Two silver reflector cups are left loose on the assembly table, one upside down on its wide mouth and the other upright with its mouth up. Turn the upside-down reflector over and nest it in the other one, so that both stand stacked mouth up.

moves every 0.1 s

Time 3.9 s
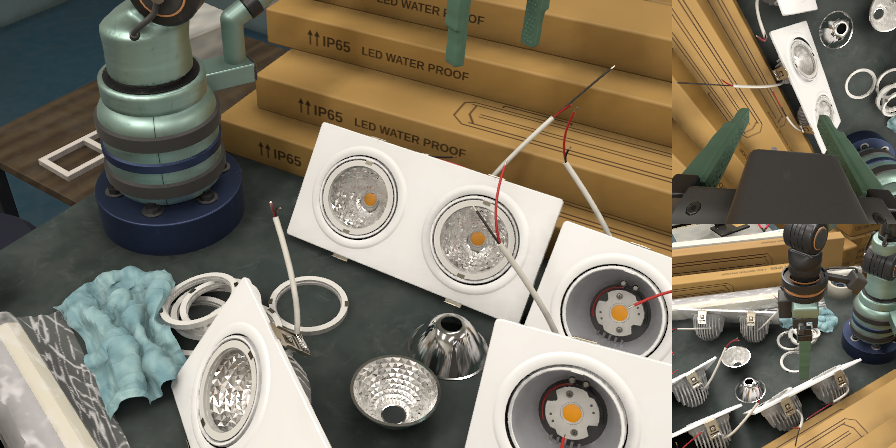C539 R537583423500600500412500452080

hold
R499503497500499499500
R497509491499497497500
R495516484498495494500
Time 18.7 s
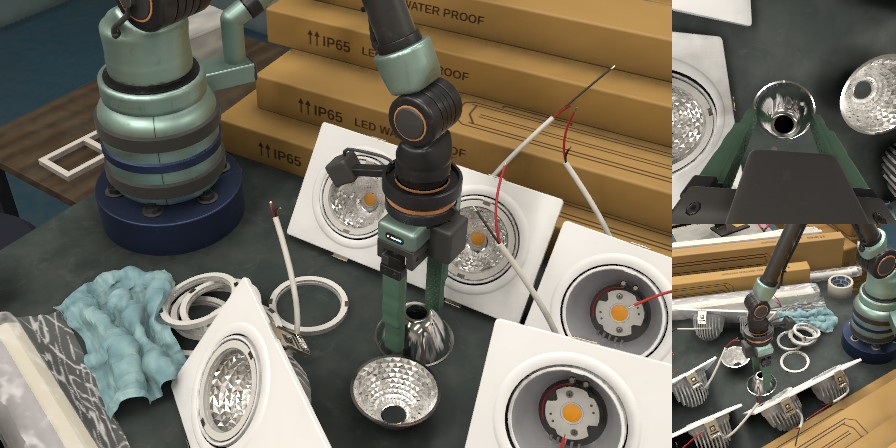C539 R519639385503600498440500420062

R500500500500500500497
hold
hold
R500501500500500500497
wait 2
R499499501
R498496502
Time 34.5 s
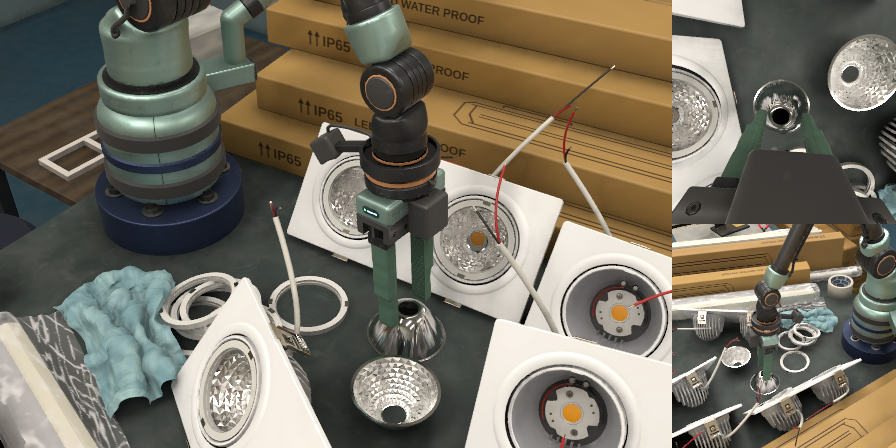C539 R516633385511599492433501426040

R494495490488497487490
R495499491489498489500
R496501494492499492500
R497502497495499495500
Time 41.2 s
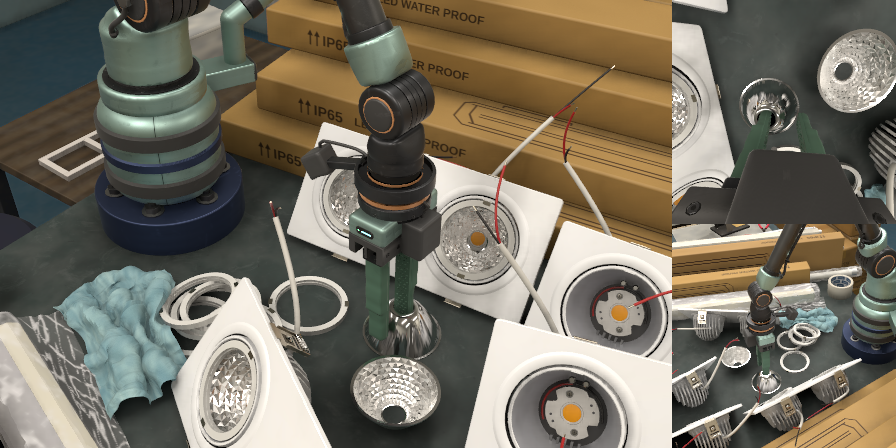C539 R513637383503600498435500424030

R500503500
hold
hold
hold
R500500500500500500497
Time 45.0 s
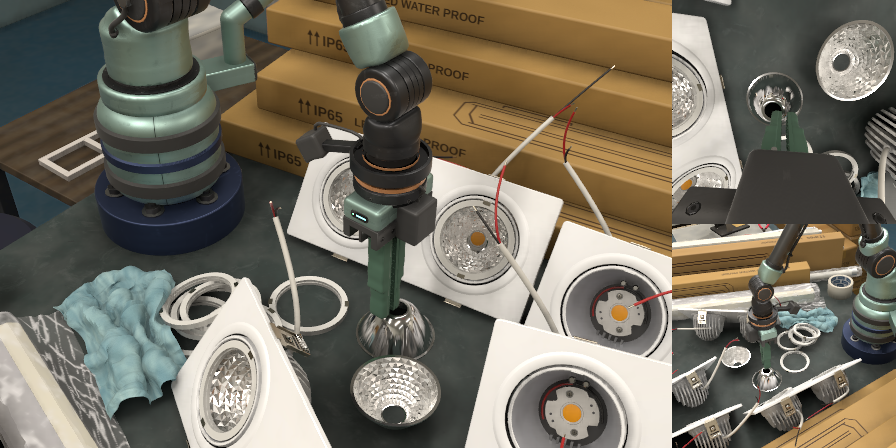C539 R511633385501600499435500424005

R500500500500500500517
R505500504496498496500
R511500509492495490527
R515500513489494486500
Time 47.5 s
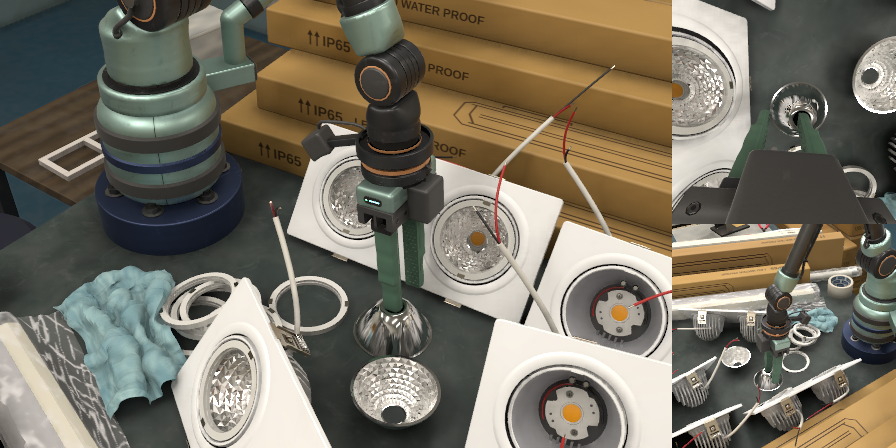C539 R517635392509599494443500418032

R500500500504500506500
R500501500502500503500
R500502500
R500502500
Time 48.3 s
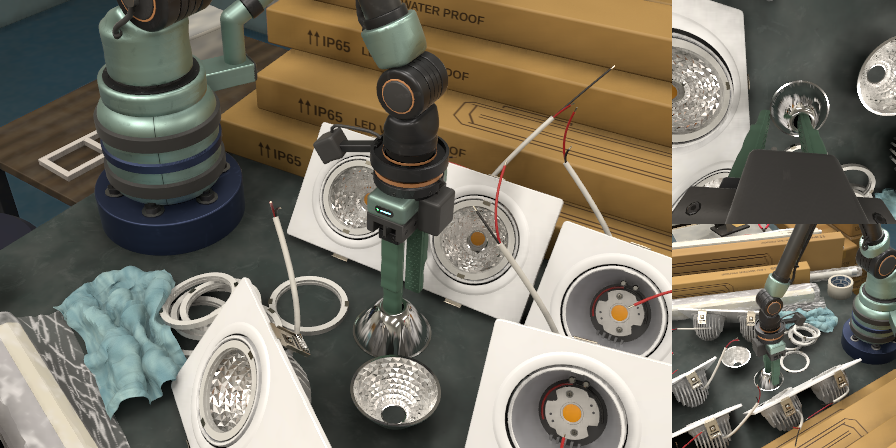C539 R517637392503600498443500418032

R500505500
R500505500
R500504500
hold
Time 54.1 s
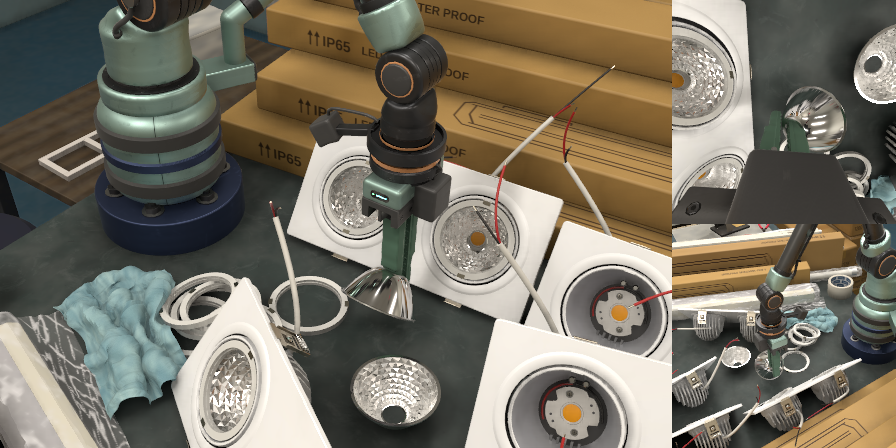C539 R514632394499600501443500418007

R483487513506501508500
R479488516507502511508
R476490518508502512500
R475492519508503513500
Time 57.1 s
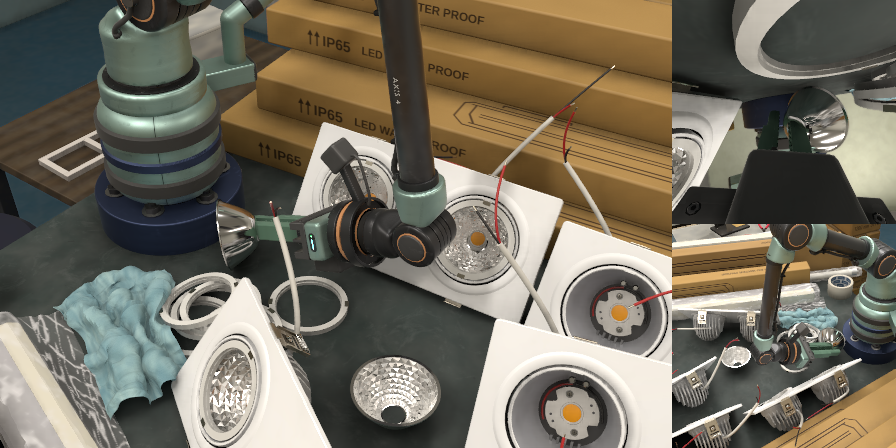C539 R474636421425539553436478426012

R502501500503498501517
R503500500504497501500
R504499499505497500506
R504498499506497500500
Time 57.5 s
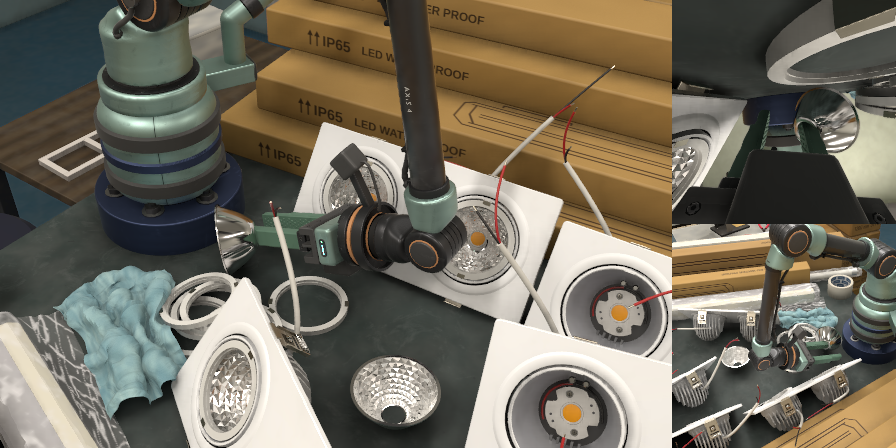C539 R476636420422535553439482423033

R503498499506498500500
hold
hold
R500500500500500500500
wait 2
R501500500
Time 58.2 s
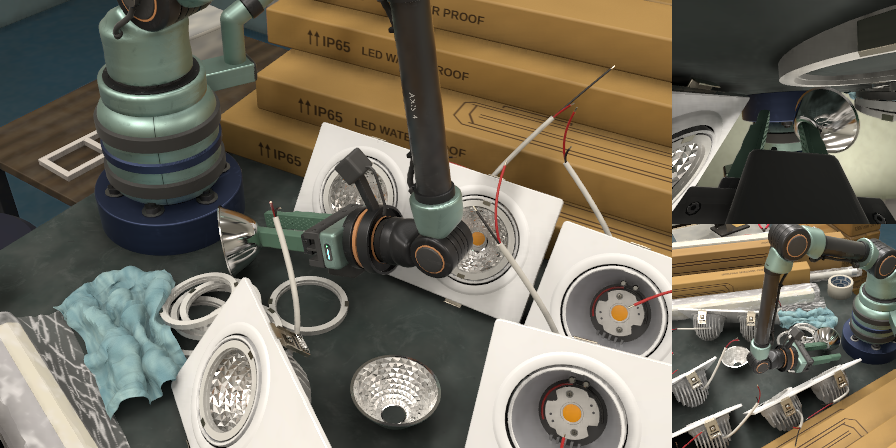C539 R476635420422533553441485421033

R502500499
R503500499
R503499498
R504499498
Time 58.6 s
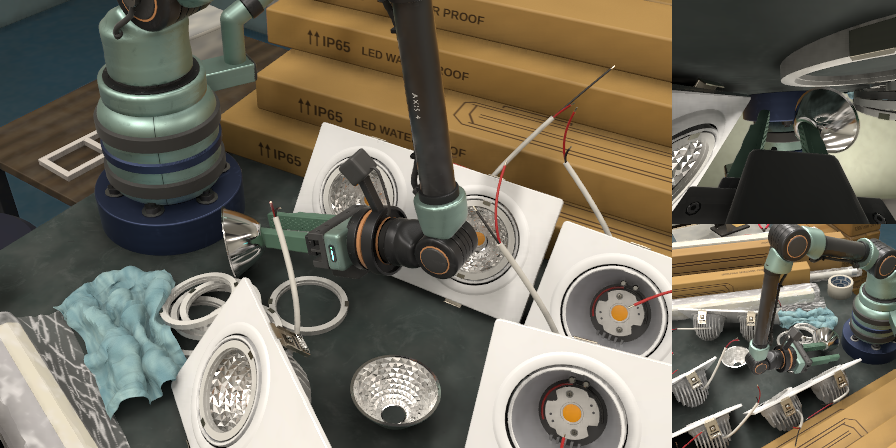C539 R477635419422533553441485421033

R504499498500499500500
R504500498
R504500498
hold
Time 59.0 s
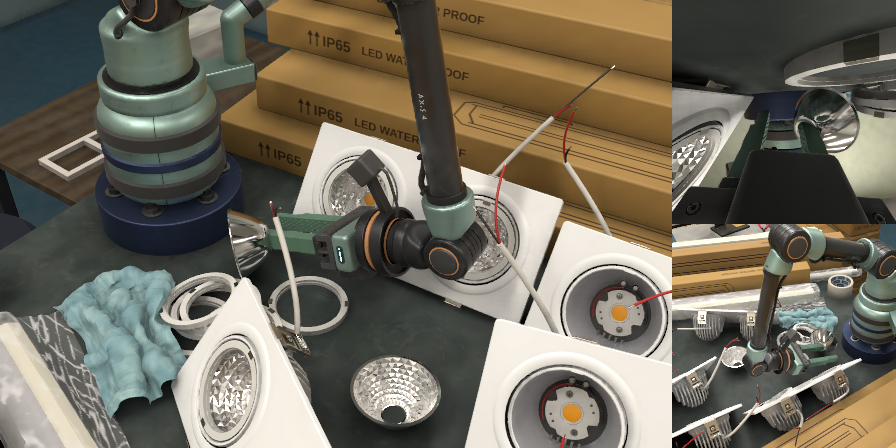C539 R479635419421533552441485420033

hold
hold
R498500501
R496500502
R494500504
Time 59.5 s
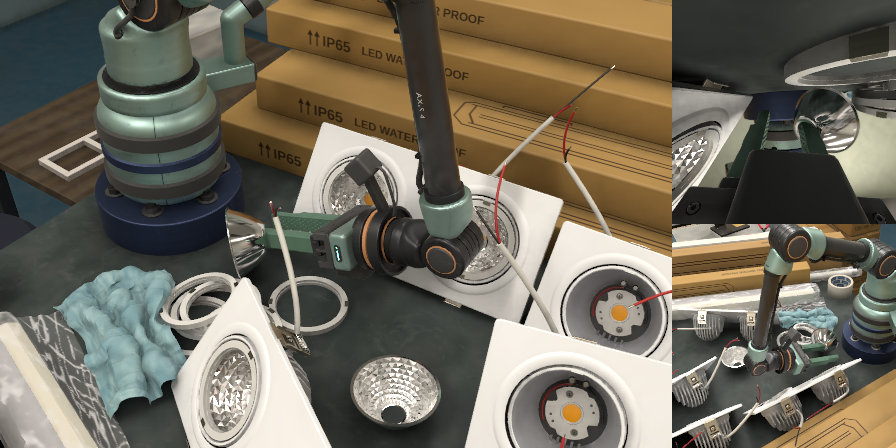C539 R478635419421533552441485420033

R493500505
R493500505
R494501504
R496501503
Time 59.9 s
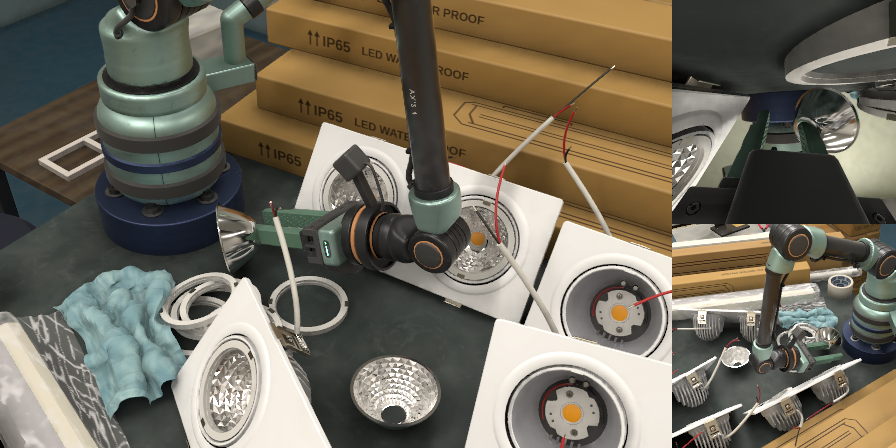C539 R475635421421533552442485420033

R497501502
hold
R500501500
R500502500
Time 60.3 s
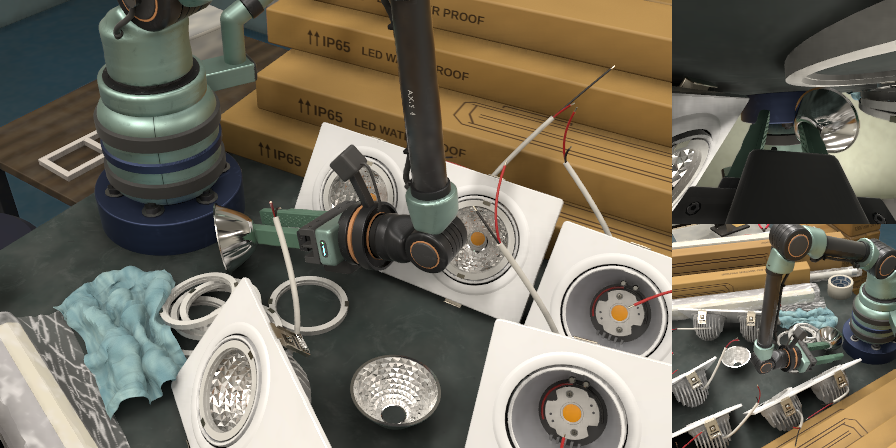C539 R475636422421533552442485420033

hold
hold
R500501499500501500500
R500501498
R500501497501502500500
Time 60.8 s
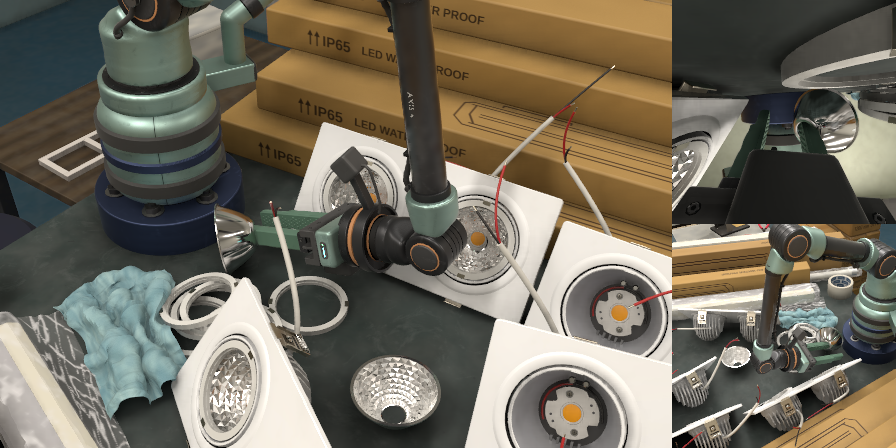C539 R475636421421533552441485421033

R500501496501503500500
R500502496500503500500
R499502497
R499501498500501499500
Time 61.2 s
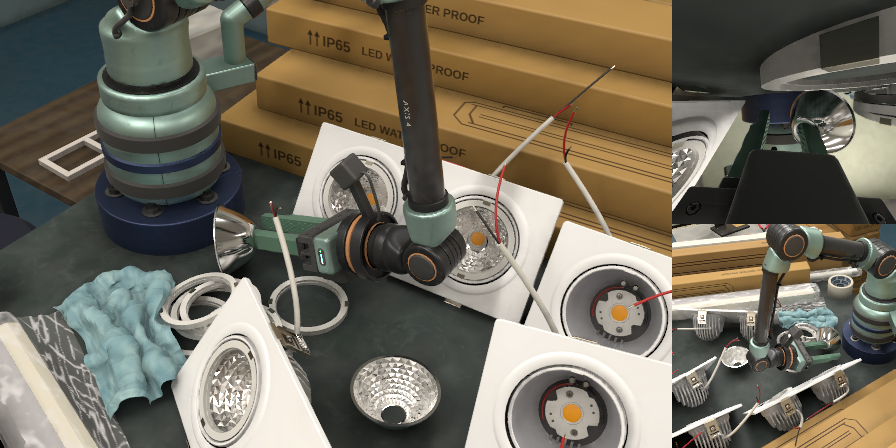C539 R475636420423532555439485423033

R499501499
hold
hold
R500500499501501499500
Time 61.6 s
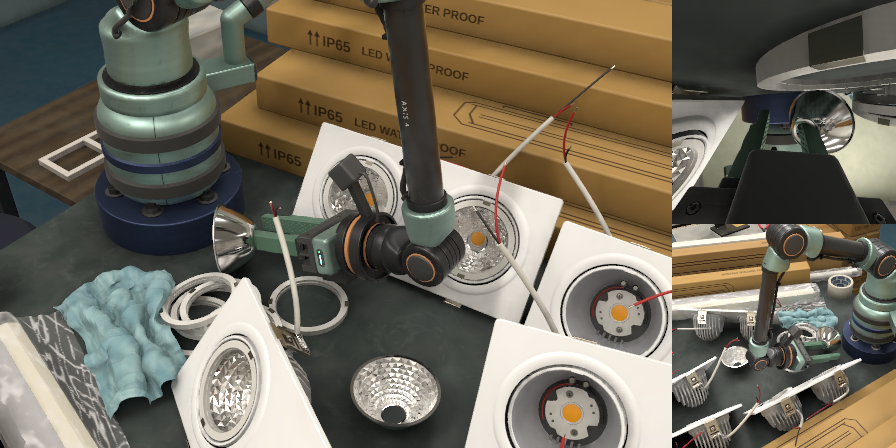C539 R475636420423533555438485423033

R500500497501501498500
R501499496501501497500
R502499496501501496500
R502499496501501496500
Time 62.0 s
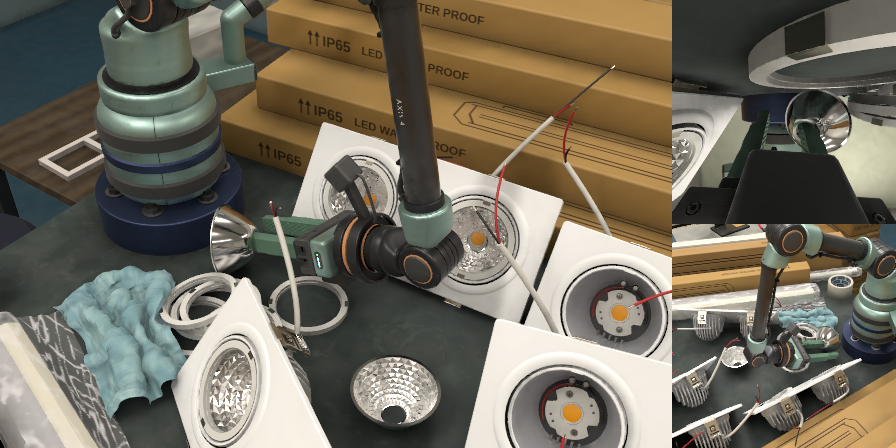C539 R476635418425535557437489424033

R502499495501501496500
R503498495501500497500
R503498496501500497500
R503499497
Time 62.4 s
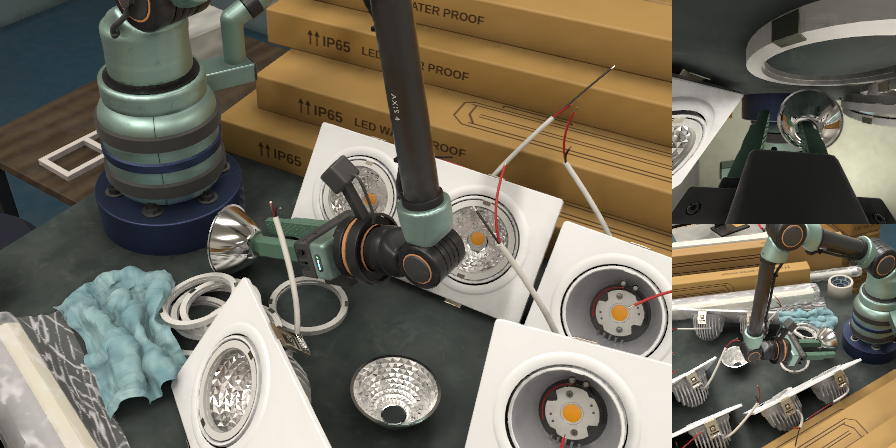C539 R477635416428538558435493424033

R502499498
hold
R501500499
hold
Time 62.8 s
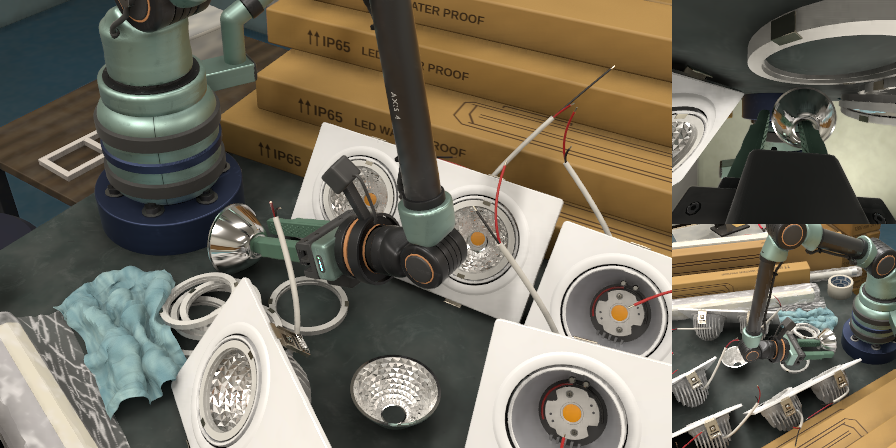C539 R477635416428538558435494424033

R500500500
hold
R500500500499500498500
R500500500499499495500
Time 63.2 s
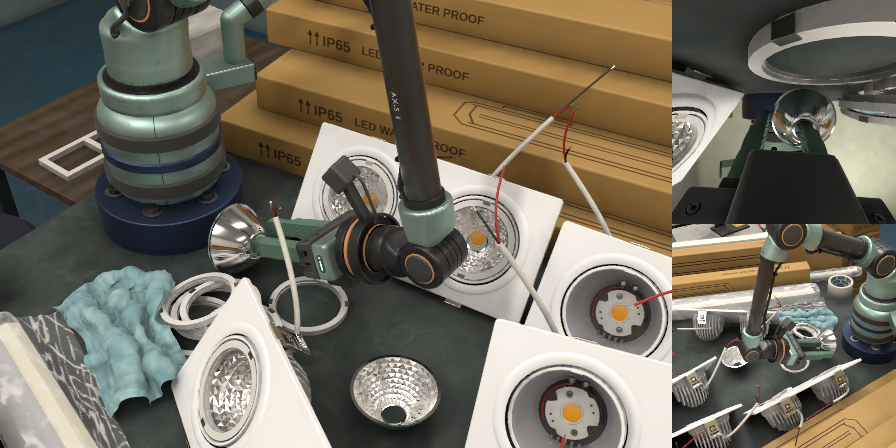C539 R477635416428538558435494424033

R500500500498499493500
R501500499496499492500
R502500499496499492500
R502499498497499492500
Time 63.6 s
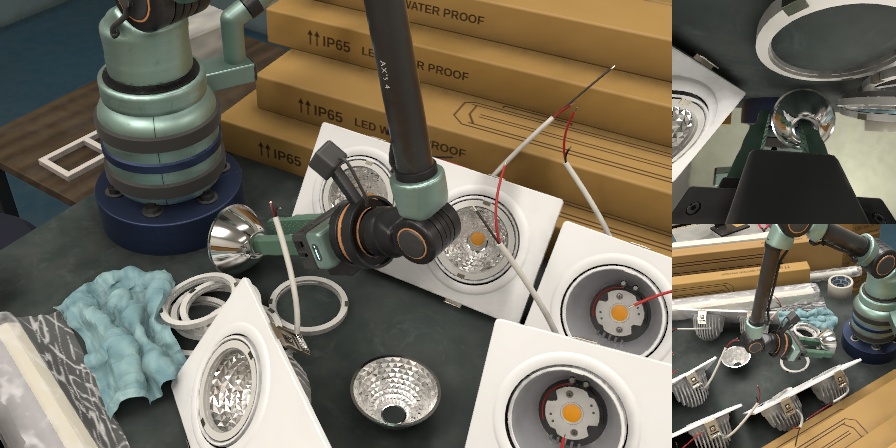C539 R478635415432549555436497423033

R503498498498499494500
R503497498498499495500
R503498498
R502498498
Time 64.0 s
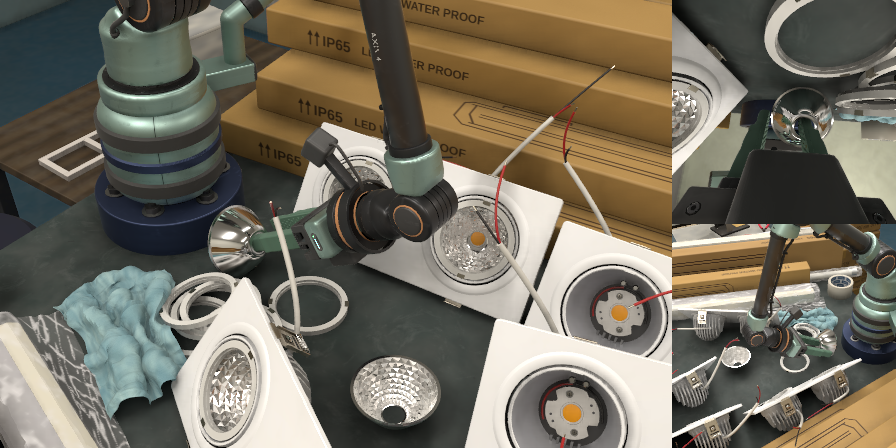C539 R479634414435556552437500422033

R502499499500500500500
hold
R500500500
hold
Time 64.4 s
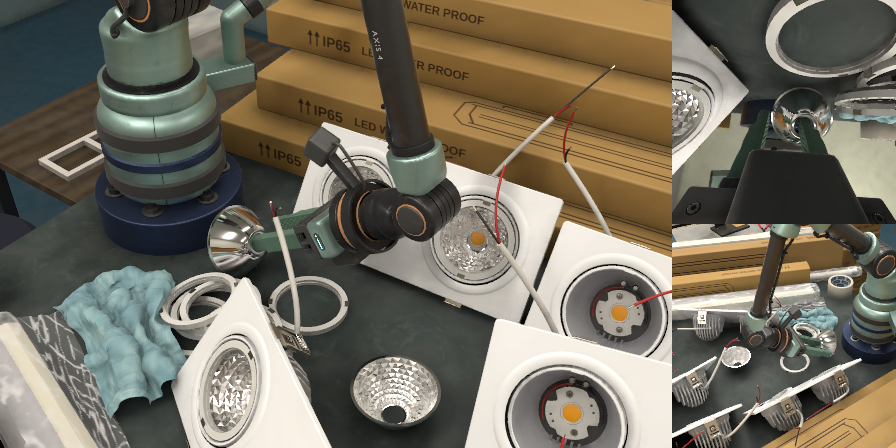C539 R479633414435556552437500422033

hold
R501500499499500499500
R502500498498500498500
R504500497498500497500
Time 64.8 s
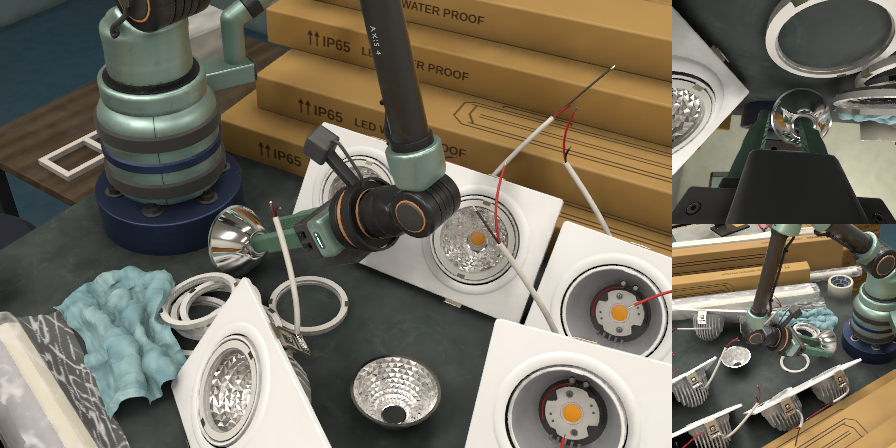C539 R480633414437558551437500422033

R505500496497500496500
R505500496497500496500
R505501497497499496500
R505501499497498497500
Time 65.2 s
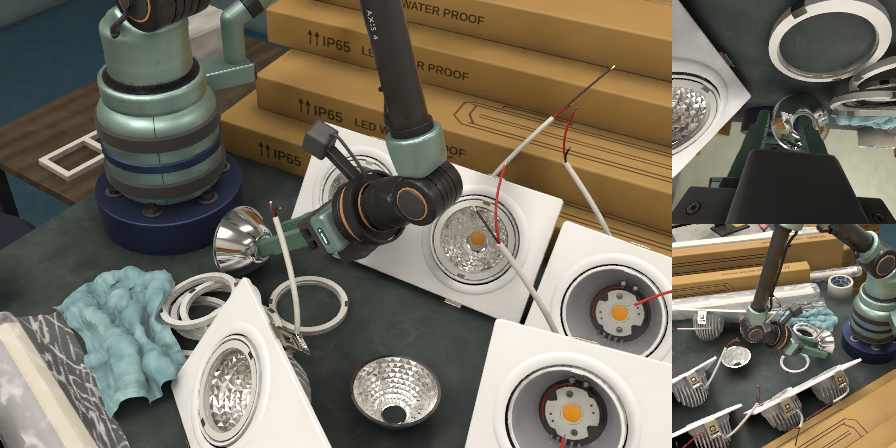C539 R482634412440564548438500422033

R506500500498498497500
R506500501498497497500
R507501502498496497500
R507501503499495498500
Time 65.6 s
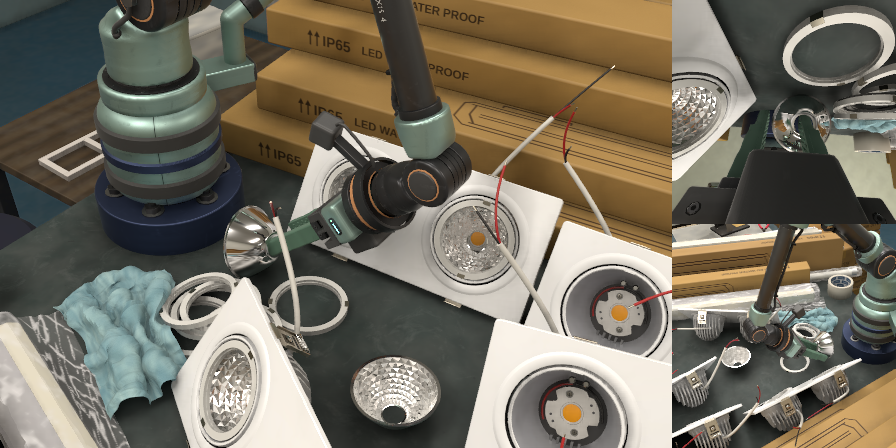C539 R485634413440567543442500419033

R507501503499496498500
hold
hold
R500500500500500500500
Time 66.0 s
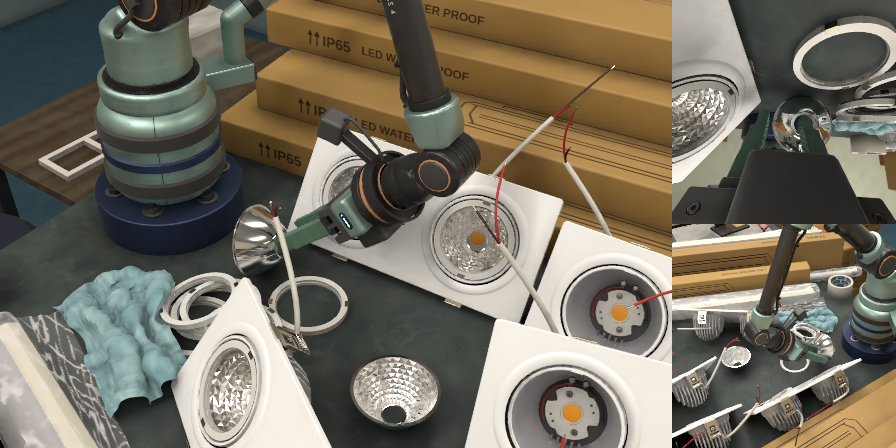C539 R486634414439568541444500417033

hold
hold
hold
R499499499
R500498499
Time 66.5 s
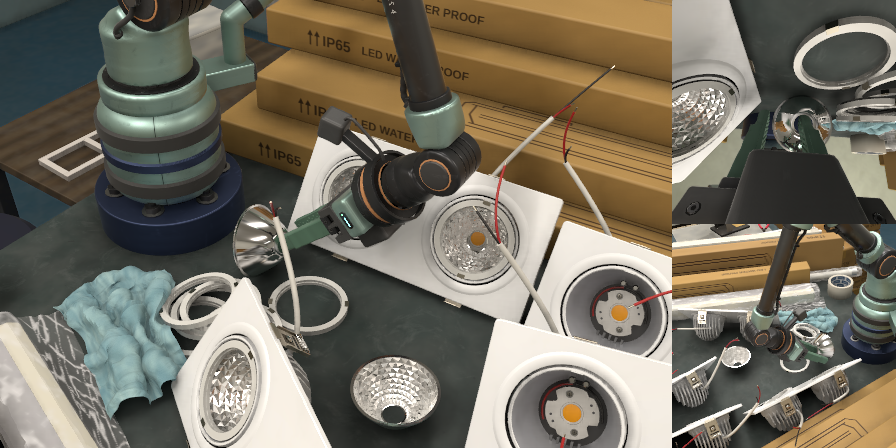C539 R486634414439568541444500417033

R501498499
R502498499
R502498499
R501498499
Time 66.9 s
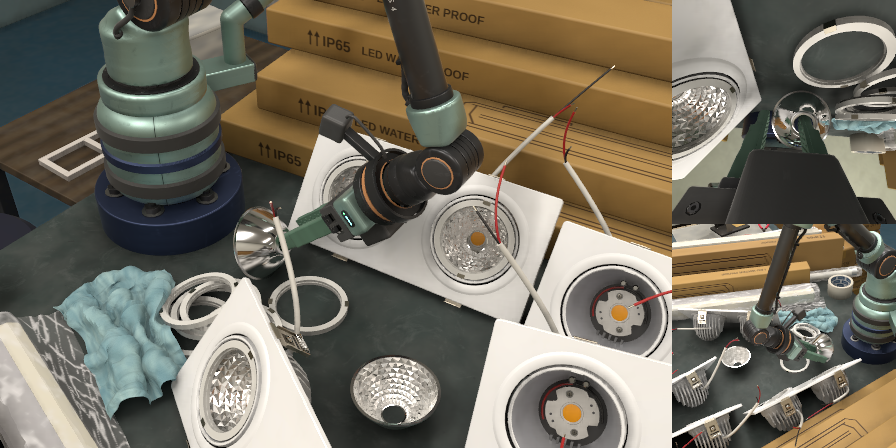C539 R487633413439568541444500417033

hold
hold
hold
R501501501500499500500
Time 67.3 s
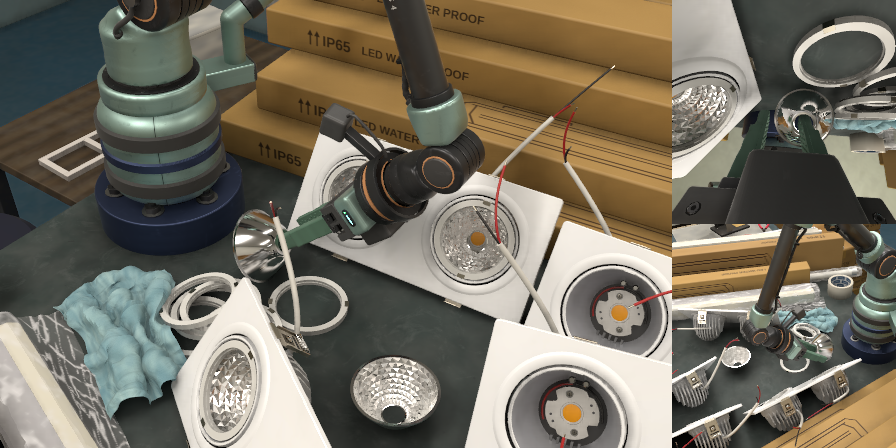C539 R487633413439568541444500417033

R502501502500498499500
R503501503500497499500
R504501505500496499500
R505501506499495499500
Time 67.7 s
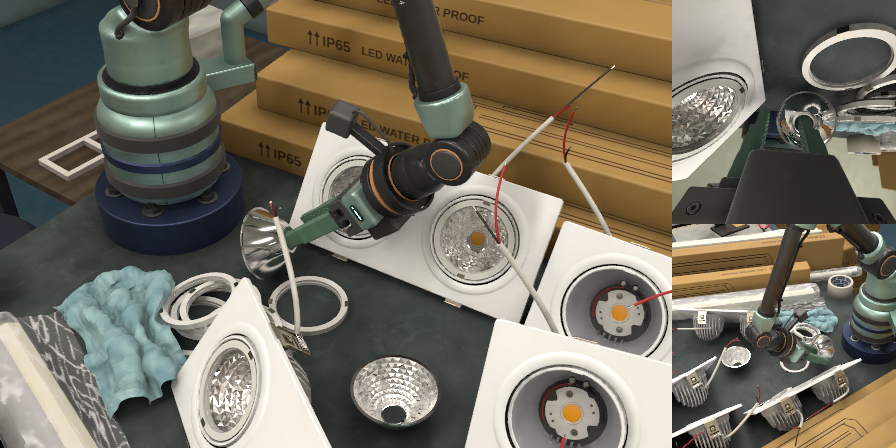C539 R488633415438569537449500414033

R506501505499495499500
R506500504499496499500
R506500502500497498500
R505500500500498498500
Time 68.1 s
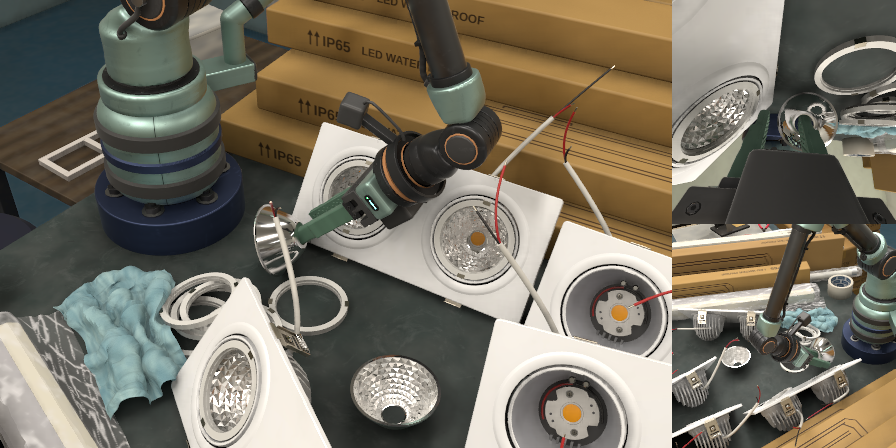C539 R491633417437570533454500411033

R505501499499499498500
R505501499499499498500
R504501499499499498500
hold
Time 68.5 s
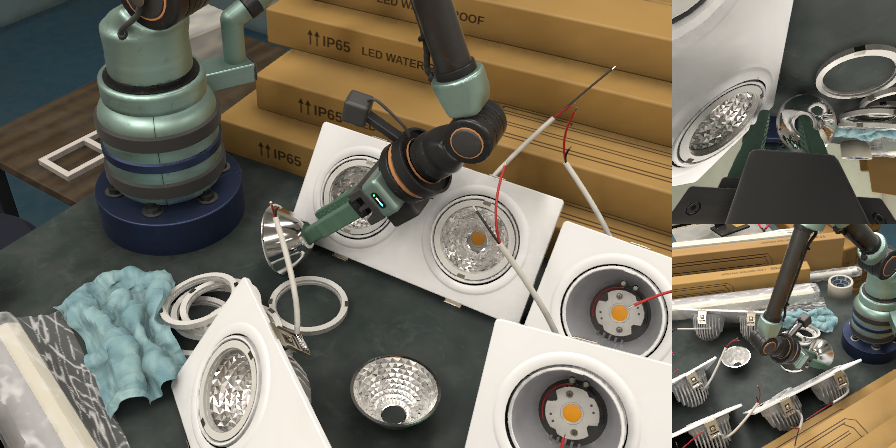C539 R492633417438572531455500411033

hold
hold
R499500499500501500500
R496499500501501502500
R492499502503501504500
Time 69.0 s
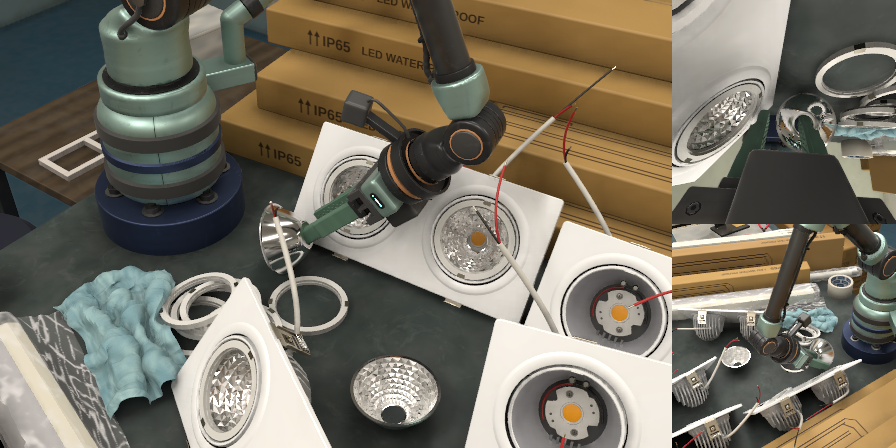C539 R492633417437571532454500411033

R489499503504501506500
R487499504504501508500
R486499505504501509500
R485498506505501509500
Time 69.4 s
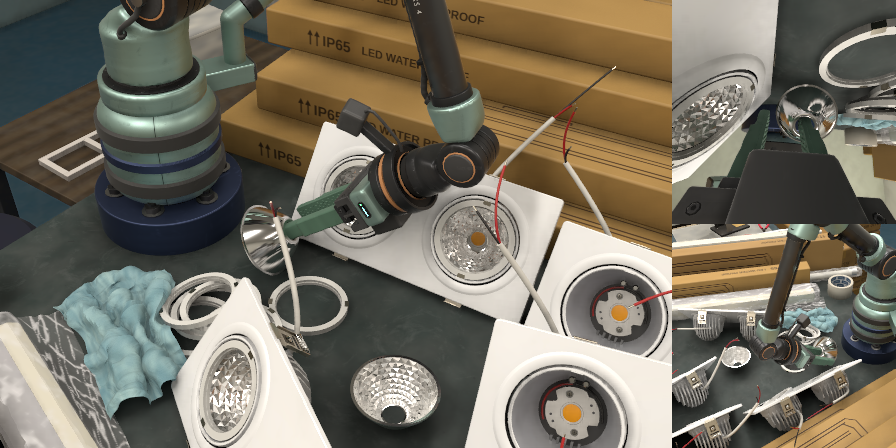C539 R486633419430561537453500412033

R485498505505502509500
R490499503503501506500
hold
R500500501
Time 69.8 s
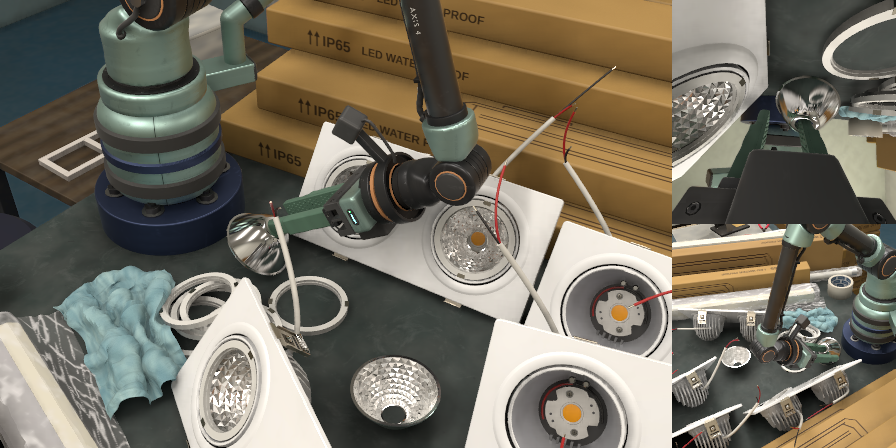C539 R483632420427554541452500412033

hold
R500500500500500500500
R498499500501501501500
R496498501502501503500
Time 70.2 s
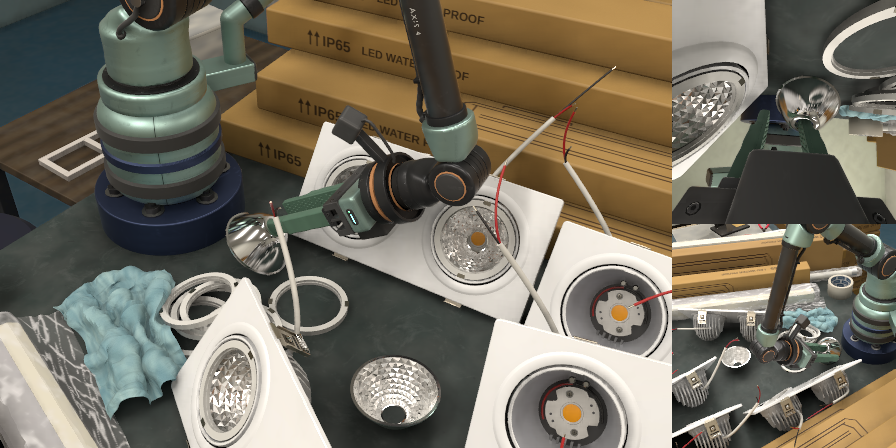C539 R483632420426554541451500413033

R492498503503501505500
R490498504503501506500
R489498504503501507500
R489498504504502506500
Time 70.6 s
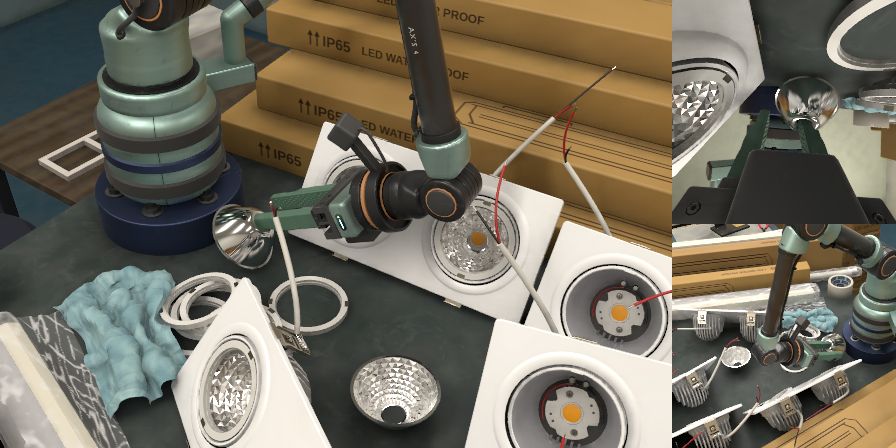C539 R478631422423545545450500414033

R490499503503502505500
R492500503503501504500
R496501502502500503500
R499502501
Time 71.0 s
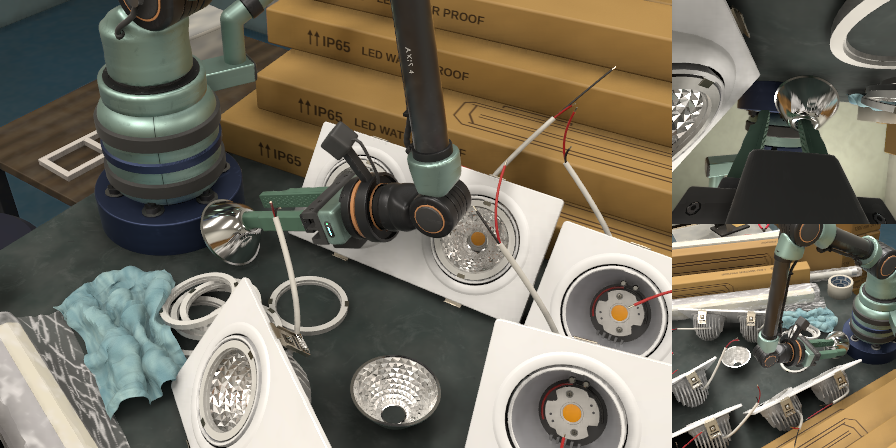C539 R476631422421539548449501414033

R501502499
R503501499
R504501498
R505501498
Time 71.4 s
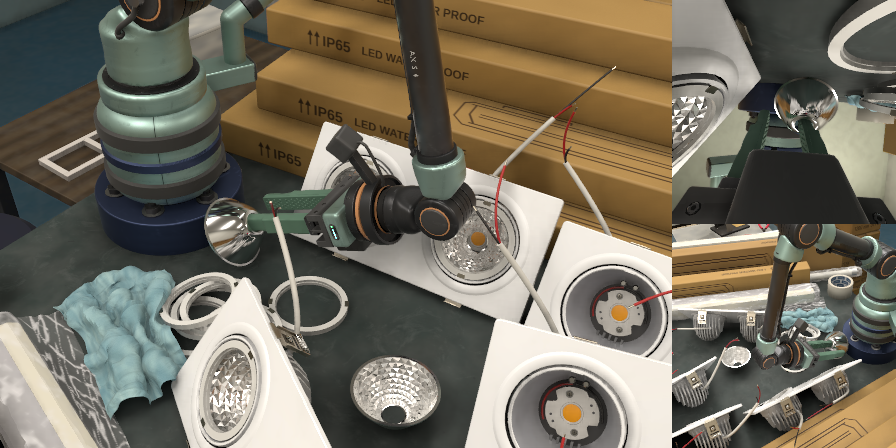C539 R477632422421539547449500414033

R504501498
R503500499
R502500499
hold
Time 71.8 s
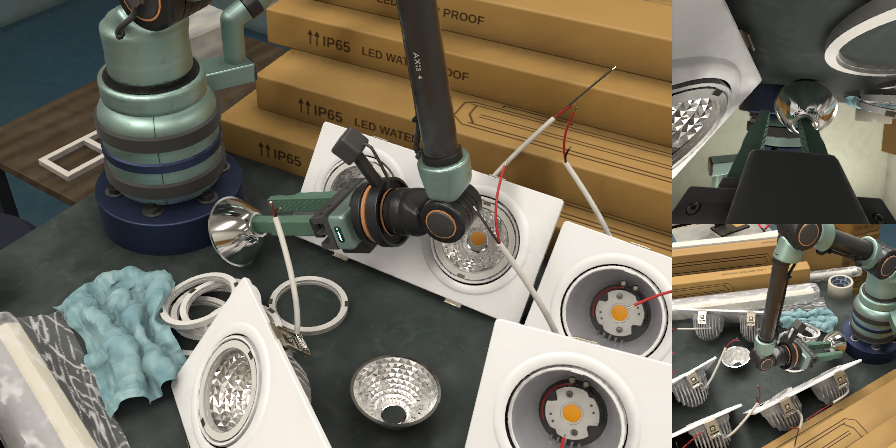C539 R478632421421539547449500414033

R500500500500500500500
hold
hold
R501500500
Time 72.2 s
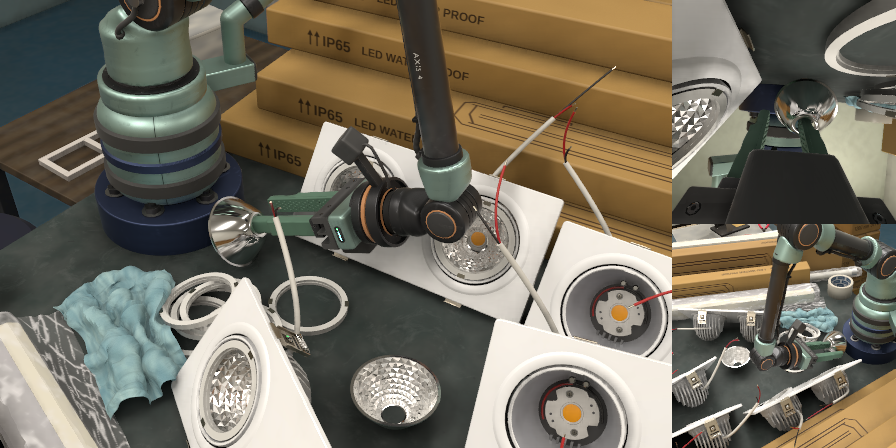C539 R478632421421539547449500414033

R502500499
R504499498
R505499497
R505499497
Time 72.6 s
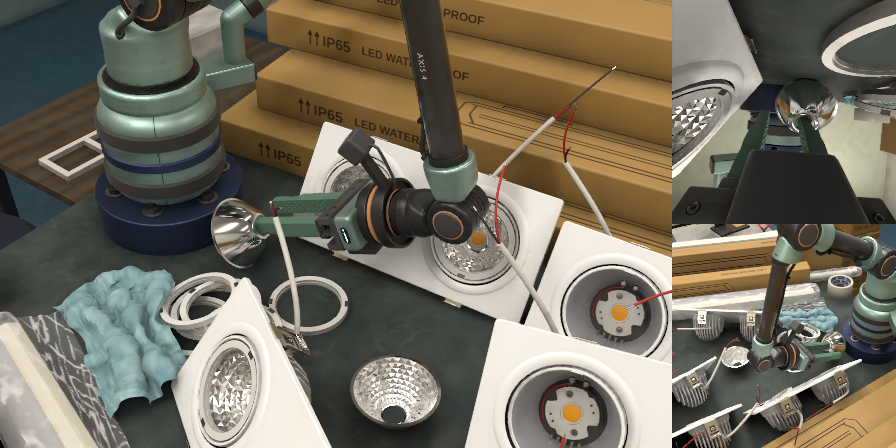C539 R480632420421539547449500414033

R504499498
hold
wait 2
R501500500
R503501499
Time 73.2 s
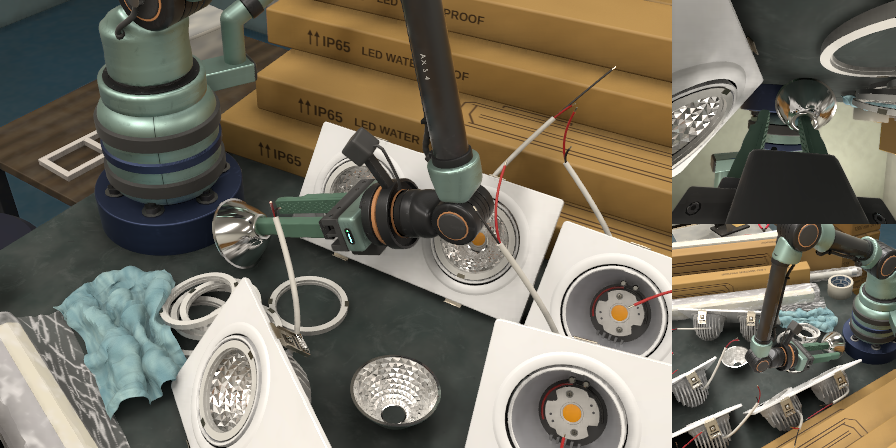C539 R480631420421539547449500414033

R505501498499500499500
R507501497499499498500
R508502497498499497500
R507502496498500496500
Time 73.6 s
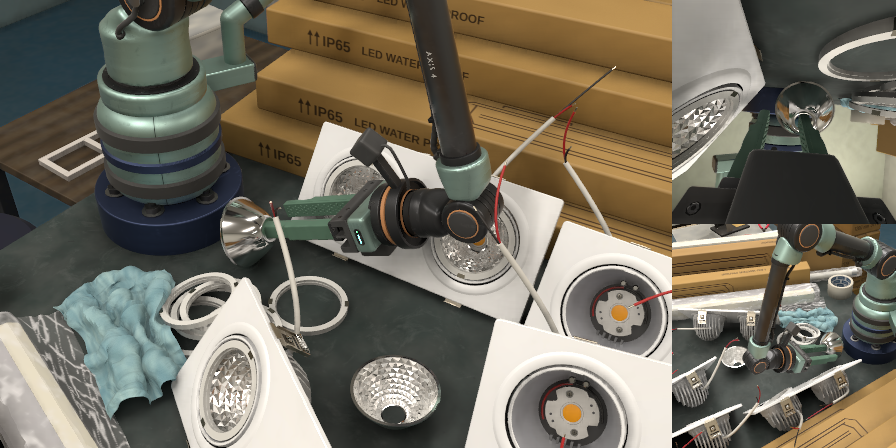C539 R483632419421542546450500413033

R507502496497500495500
R507501497497500495500
R504501498498499496500
hold
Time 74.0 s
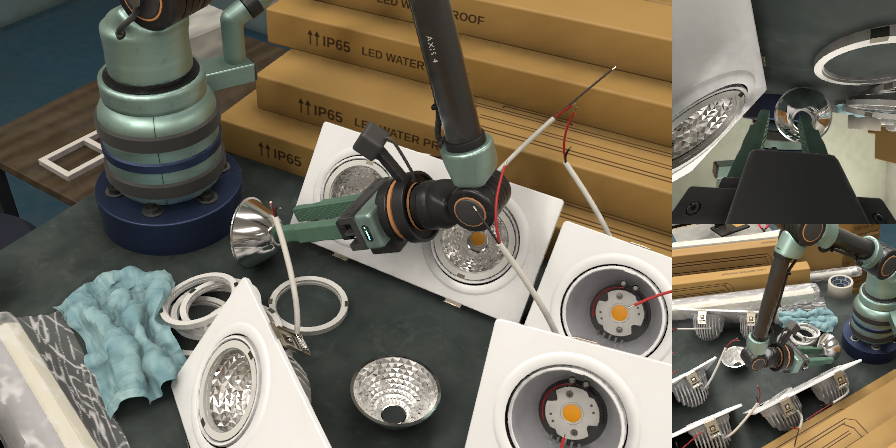C539 R486632417424548544450500413033

R500500500500500500500
hold
hold
R501500499499500498500
R503500498497500496500
